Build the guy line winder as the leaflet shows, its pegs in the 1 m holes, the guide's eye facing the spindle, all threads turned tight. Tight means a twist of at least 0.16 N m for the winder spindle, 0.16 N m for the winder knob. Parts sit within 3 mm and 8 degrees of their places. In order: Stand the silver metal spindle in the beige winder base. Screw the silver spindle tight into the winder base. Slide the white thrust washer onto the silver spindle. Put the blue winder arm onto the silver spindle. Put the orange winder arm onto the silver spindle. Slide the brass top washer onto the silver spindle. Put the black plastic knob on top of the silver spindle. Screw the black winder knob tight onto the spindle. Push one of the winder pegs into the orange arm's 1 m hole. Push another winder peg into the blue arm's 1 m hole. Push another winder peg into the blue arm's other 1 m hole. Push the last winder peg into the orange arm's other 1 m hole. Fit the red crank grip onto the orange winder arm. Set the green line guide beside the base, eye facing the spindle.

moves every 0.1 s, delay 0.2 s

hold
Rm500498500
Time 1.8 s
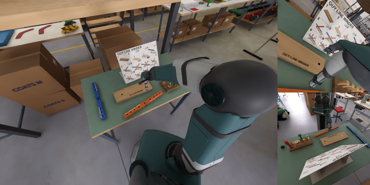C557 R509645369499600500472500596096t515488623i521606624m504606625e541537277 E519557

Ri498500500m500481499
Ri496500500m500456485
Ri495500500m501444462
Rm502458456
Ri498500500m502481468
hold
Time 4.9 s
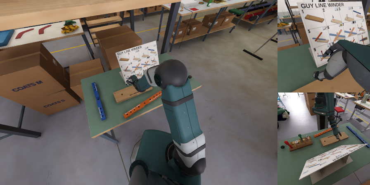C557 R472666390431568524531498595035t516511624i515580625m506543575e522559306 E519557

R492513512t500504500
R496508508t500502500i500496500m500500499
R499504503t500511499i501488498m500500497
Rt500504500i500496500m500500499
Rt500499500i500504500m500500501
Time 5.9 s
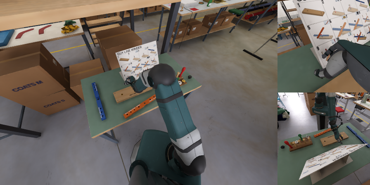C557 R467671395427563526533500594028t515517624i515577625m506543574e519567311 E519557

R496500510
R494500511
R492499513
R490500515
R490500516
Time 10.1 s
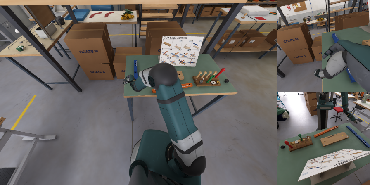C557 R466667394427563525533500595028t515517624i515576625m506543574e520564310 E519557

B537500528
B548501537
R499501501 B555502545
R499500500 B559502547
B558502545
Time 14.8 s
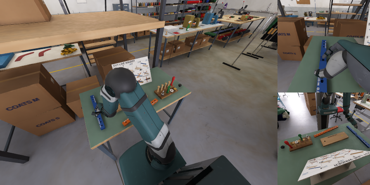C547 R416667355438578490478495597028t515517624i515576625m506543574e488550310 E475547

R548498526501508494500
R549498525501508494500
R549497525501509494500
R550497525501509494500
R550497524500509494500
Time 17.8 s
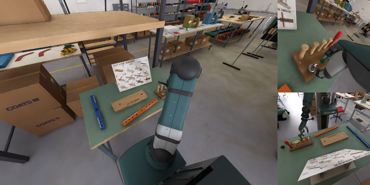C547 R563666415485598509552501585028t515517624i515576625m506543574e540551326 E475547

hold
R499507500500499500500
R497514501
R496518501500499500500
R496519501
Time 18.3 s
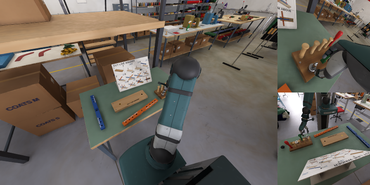C547 R562668415485598509551500586028t515517624i515576625m506543574e540552328 E475547

R496519501500499500500
R497517502
R498515502
R498512501
R499506500
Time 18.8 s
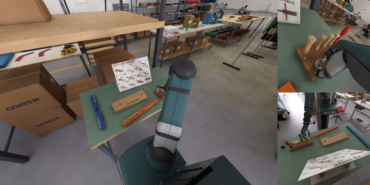C547 R561678415485598508550501586028t515517624i515576625m506543574e541557334 E475547

R499502500
hold
R500500500500499499500t500505500i500496500
hold
R500500500500500500500i500496500
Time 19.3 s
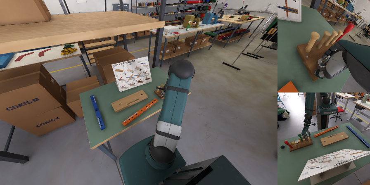C547 R560680416485599508550500587027t515518624i515576625m506543574e542558335 E475547

Rt500504500i500496500
hold
Rt500503500i500496500
Rt500503500i500497500
Rt500503500i500497500
Rt500504500i500496500
Rt500499500
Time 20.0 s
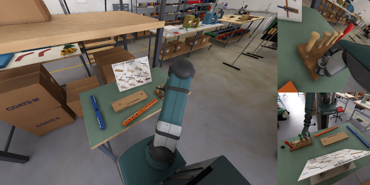C547 R560680416485599508550500587015t516525624i515568625m506543574e542558335 E475547

Rt500502500i500499500
Rt500506499i501495499m500500498
Rt500512497i501491497m500500497
Ri501490497m500500497
Rt501512497i501489497m500500497
Rm500500497
Rm500500497
Rm500500497
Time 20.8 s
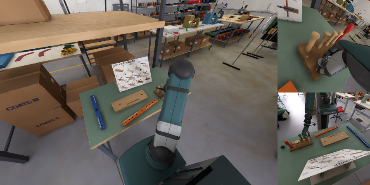C547 R560680416485599508550500587013t515527624i515567625m506544570e542558335 E475547

hold
R500498500m500500497
R500492500
R500484500m500500497
R497476499
R492472497500499500500
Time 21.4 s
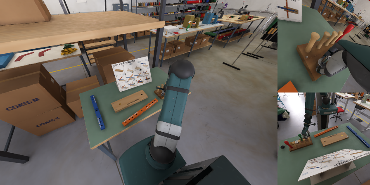C547 R560678416485599508550500587013t515527624i515567625m507544566e541556333 E475547

R477476493500496500500m500501498
R461482490500492500500
R452486488500491500500
R449488487500490500500
R448491487500489500500
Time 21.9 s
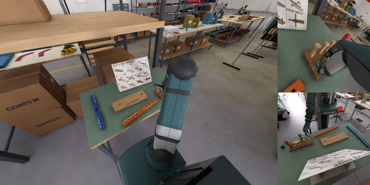C547 R548666412485599507542500591014t515527624i515567625m507545563e534548323 E475547

R446494487499489500500
R445496486499489501500
R445497486500489501500
R445498487500488501500
R445499487500487500500
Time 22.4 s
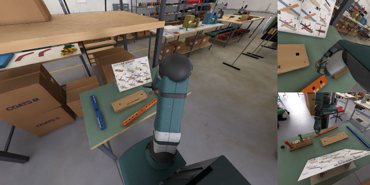C547 R521663404484599504524500597014t515527624i515567625m507545562e524544316 E475547

R444500486500487500500
R444501485500488501500
R444501486500488501500
R444502486500487501500
R445504486499487500500
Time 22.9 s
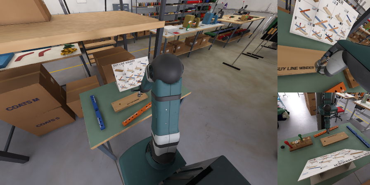C547 R493663397483599501501500600014t515527624i515567625m507545562e516543314 E475547

R445506486499488500500
R445508485500488501500
R446510485500488501500
R453513487500490501500
R464517490500493501500
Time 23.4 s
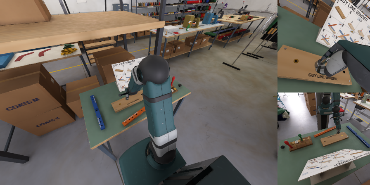C547 R465666389484599496477500597014t515527624i515567625m507545562e506545316 E475547

R479517495500496501500
R491514497
R497508498
hold
hold
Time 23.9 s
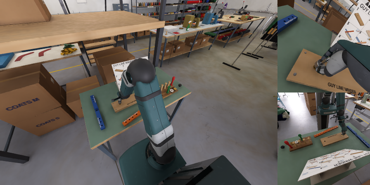C547 R453674385484599494468500595014t515527624i515567625m507545562e500550320 E475547

hold
R500500501500499500500
R499502501501496497500
R498503501502493495500
R498504501501494496500
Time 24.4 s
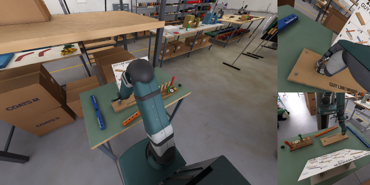C547 R453675386485599495467500595014t515527624i515567625m507545562e499550321 E475547

R499505500
R500505500
R500505501
R500499500
hold
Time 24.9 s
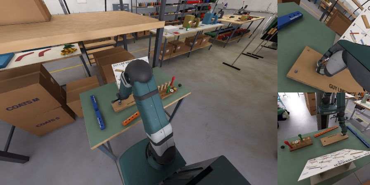C547 R452677386489599495461500592014t516526624i515565624m507545562e498552322 E475547

hold
hold
R500500501
hold
hold
hold
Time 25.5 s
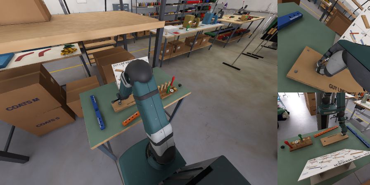C547 R452677386489599495461501592014t516526624i515565625m507545562e498551322 E475547

R500501501
hold
hold
hold
R500501500
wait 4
R500500500
R500499501
hold
R501499501
R500498500
hold
R500500500
R500501500
R500501500
R500502500
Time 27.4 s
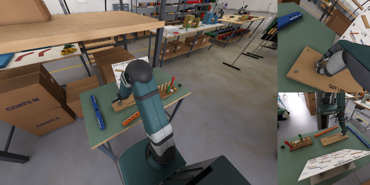C547 R452677386489599495461500592014t516526624i515565625m507545562e498551322 E475547

hold
R501501500
R500500499500499500500
R499499499
hold
R499499501500500500500
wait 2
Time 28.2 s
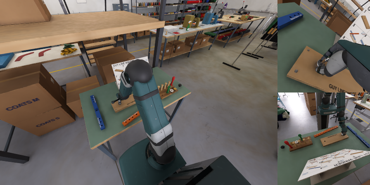C547 R452676386490599495461500592014t515526624i515566625m507545562e498551322 E475547

R500500500
hold
R500501500
hold
R499502500
R499501501
R499500502
R500499501
R500500500t501513497i501492498
R500501500
R500501500
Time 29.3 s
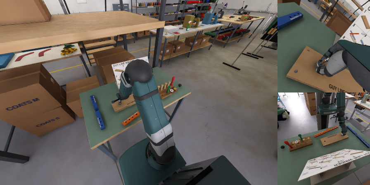C547 R452677386490599495461500592014t515526624i515565625m507545562e498551322 E475547

hold
R500501501
R501500502
hold
R500500501
R500501500
hold
R500502500
hold
R501500501
R501499501
R501500500
hold
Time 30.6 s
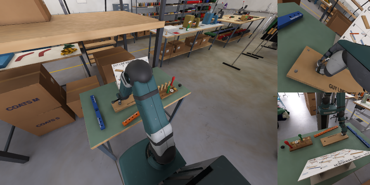C547 R452677386490599495461500592014t516526624i515566625m507545562e498551322 E475547

R501501500
R500502500
hold
R502501500
R502500500
hold
R501499499
R501498500
R501500500
R500501500
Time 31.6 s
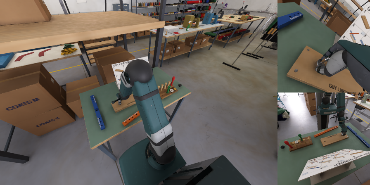C547 R453676385490599495461500592013t516527624i515567625m507545562e498551321 E475547

hold
R501502501t499512497i502489498
R501502500
R500500499
R499500500
R499500501
R500501501
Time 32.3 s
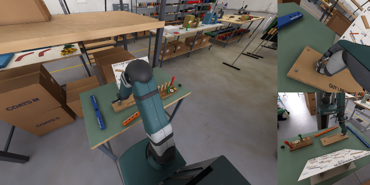C547 R452677385489599495461500592013t515527624i516567625m507545562e498551321 E475547

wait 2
R499501500
R498500500
R499499500
R499500500
R500501500
hold
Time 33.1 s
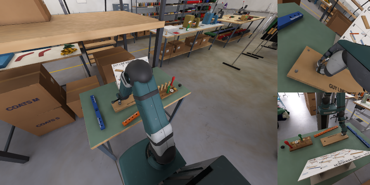C547 R452676385489599495461500592014t514527624i516566625m507545562e498551322 E475547

R500502500
R498501500
R497500501t502512497
hold
R498499502
R498498501
R499499500
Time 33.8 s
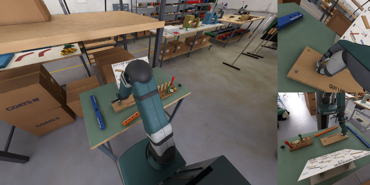C547 R452676386489599495461500592014t514526624i516566625m507545562e498551322 E475547

R499500500i501492498
R499501500
R500501500
hold
R498501501
R498500502
R500499501
R500500501
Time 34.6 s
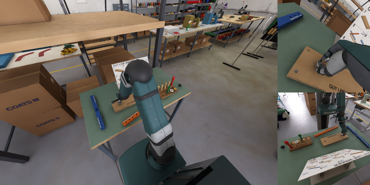C547 R452677386490599495461500592014t514526624i515565625m507545562e498551322 E475547

R500501501t503514497
hold
R500502500
R500501501
R500500502
hold
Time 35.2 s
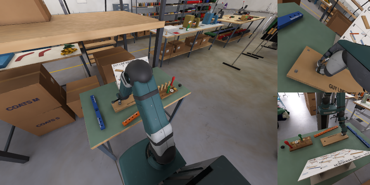C547 R452677386490599495461500592014t515526624i516566625m507545562e498551322 E475547

R500500501
hold
R501501500
hold
R500500501
R501499503
R501500504
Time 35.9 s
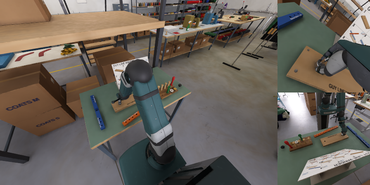C547 R452676386490599495461500592014t516527625i516566625m507545562e498551322 E475547

R500499503
R501498502
R501499501
R501500500
hold
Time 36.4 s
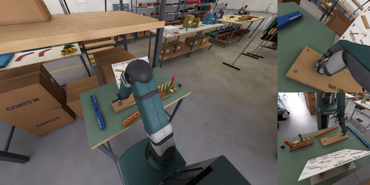C547 R453676386490599495461500592014t517526625i516565625m507545562e498551322 E475547

R501501501
hold
R501501502
R501501503t499513496
R502499502500500500500
R501499501
R500500500
hold
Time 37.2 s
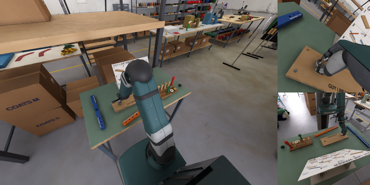C547 R453676386490599495461500592014t518526624i516566625m507545562e499551322 E475547

R501501500
R501502500
R501501501
R501501502
R502500501
R501499500
R500500499
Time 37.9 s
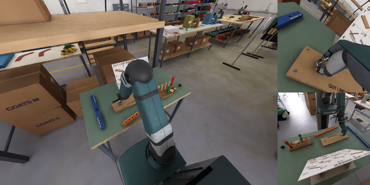C547 R453677386490599496461500592014t517526624i516566625m507545562e498551322 E475547

hold
R501501500
R500502500
Rt498512497i501490497
R502501500
R502500500
R500499499
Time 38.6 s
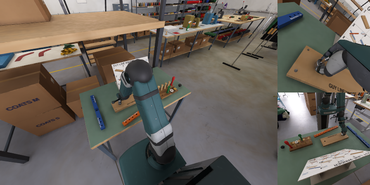C547 R453677386490599496461500592013t517527624i515566625m507545562e498551322 E475547

R499500499
R500501500
R500501500
R500502500
R500501500
R500500499
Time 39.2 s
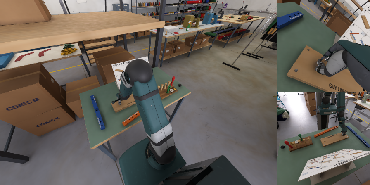C547 R452677386490599496461500592013t516527624i515567625m507545562e498551322 E475547

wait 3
R500501499
R500502500
R500500499
R499499499
R499500499
R499501499500500500500
hold
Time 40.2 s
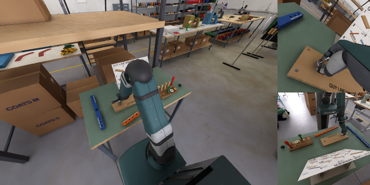C547 R452677385489599495461500592013t515528624i515568625m507545562e498551321 E475547

R500502500
hold
R498500499
R499500500
hold
hold
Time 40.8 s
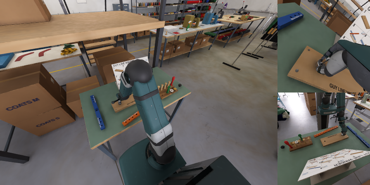C547 R452677385489599495461500592013t514528624i515567625m507545562e498551321 E475547

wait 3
R497499500
R497499501
R497499501500500500500
R498498501
R499499501t503512497
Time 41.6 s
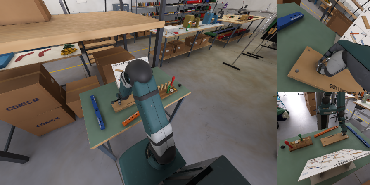C547 R452677385489599495461500592013t513527624i515567625m507545562e498551321 E475547

R500500501
hold
R499501500
R499502500
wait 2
R500498500
R500495500
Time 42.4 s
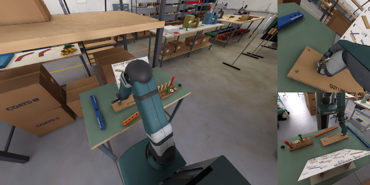C547 R452677385489599495461500592013t514527624i515566625m507545562e498551322 E475547

R499493500t504512497
R499492500
R500496500t501505499i501495499m500500501
Rt499499501i500500501m500500502
Rt499500500i500499500
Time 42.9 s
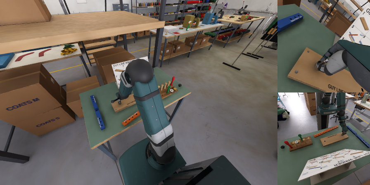C547 R452674385489599495461500592001t517536622i516559623m507545562e499550320 E475547

Rt499503500i500497500
R500500500500501500500t500505499i501495499
R501501500499505503500t500506499i501495499
R502501501498509507500t500507498i501494498m500500499
R502503501497512508500t500507498
R502504501497512508500i500494498
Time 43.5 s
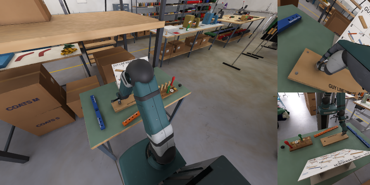C547 R452674385484599495467500594000t516536623i517557624m507545564e499550320 E475547

R501505500498507505500t500507498
R500500500501497498500
hold
Rt500507498
hold
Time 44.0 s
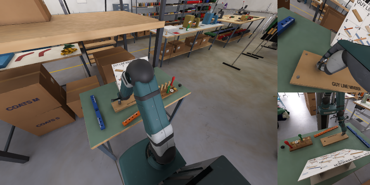C547 R452674385479598494474500596000t516536623i516556623m507545563e499550320 E475547

hold
hold
hold
hold
hold
R500500500
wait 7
Rt500506499i501496499
Rt500502500i500499500
Rt500499500i500501500
Rt500496500i500503500
Rt500494500i500506500m500500501
Rt499484500i499517501m500499505
Ri499515501m500499504
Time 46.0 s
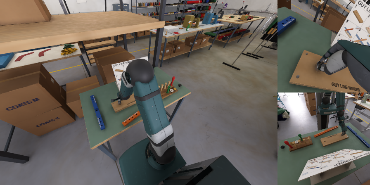C547 R452674385479598494473500596003t516534623i516559624m507545563e499550320 E475547

Rt499490501i499510501m500499507
Rm500500506
Rm500500506
Ri500501500
hold
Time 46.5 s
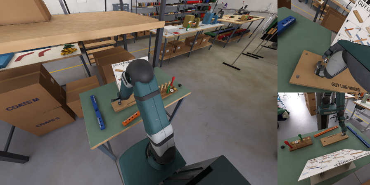C547 R452674385479598494473500596025t515519624i515574625m507543572e499550320 E475547

hold
hold
R501502500500498498500
R502504501501496497500
R502506501501497497500
R501508501500497498500
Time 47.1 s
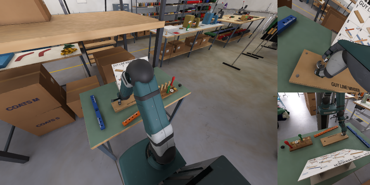C547 R452675386482598494471500596025t515519625i515575625m507543574e499550321 E475547

R500508500
R500507500
R501504500500500500500
hold
R500500500
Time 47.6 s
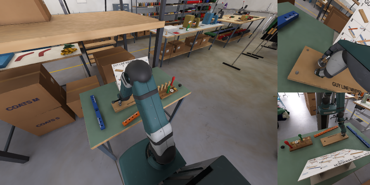C547 R453679386484599494468501595025t515519625i515575625m507543574e498552323 E475547

hold
Rt500506500i500496500
hold
Ri500496500
Rt500505500i500496500
Rt500505500i500496500
Rt500500499i500496500
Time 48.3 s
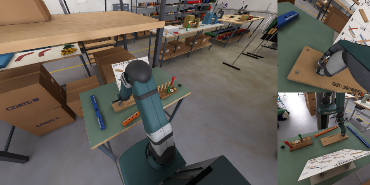C547 R453679386484599494468501595018t515524625i515571625m507543574e498552323 E475547

Rt500499499i500496500
Rt500499500i500498500
Rt500506499i500497499
Rt501511498i501493498m500500497
Rt501514497i501490497
Ri501490497m500500497
Rm500500497
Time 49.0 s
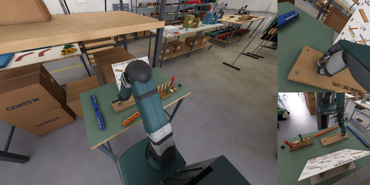C547 R453679386484599494468501595014t515526624i515567625m507543572e498552323 E475547

Rm500500497
Rm500500497
Rm500500497
hold
Rm500500497
hold
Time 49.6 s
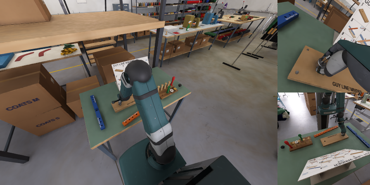C547 R453679386484599494468501595013t515527624i515567625m507544566e498552323 E475547

hold
Rm500501498
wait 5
Rt501506499i501494499m500500501
Rt500496500i500504500m500500502
Rt498495500i502505500m500500503
Rt492497500i507503500m500500503
Rt486503500i513498500m500500503
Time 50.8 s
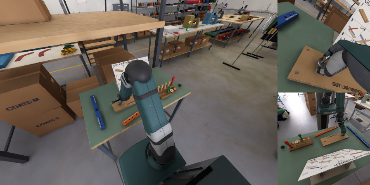C547 R453679386484599494468501595018t514524624i515569625m507544565e498552323 E475547

Rt484507500i515493500
Rt489509500i511491500
Rt498510500i503491499m500500501
Rt507513499i495488497
Rt510513498i492487496m500500501
